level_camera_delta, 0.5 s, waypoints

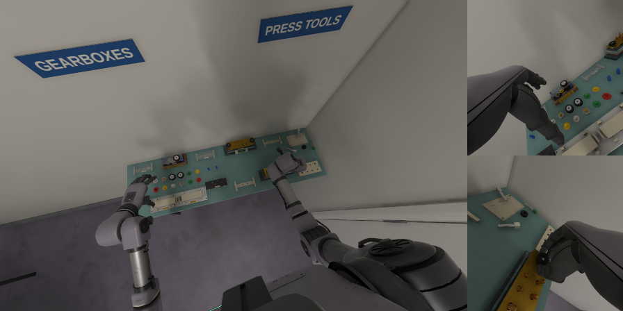R 325 851 267, -1 100 0, 96 1 29, 20, tips 14 29 123, 22 65 125, 5 63 125, -12 42 56, -28 40 51. L -354 701 107, 1 97 23, 10 23 -97, 96, tips 15 12 123, 26 -105 124, 5 -106 125, -16 -106 122, -40 -102 103. Base. Camera 933, 0 93 36, 100 0 0

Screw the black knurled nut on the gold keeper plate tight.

R501499503499600499486t501503499i500499499m500499500r500501499l500500500 L500500501500500500500
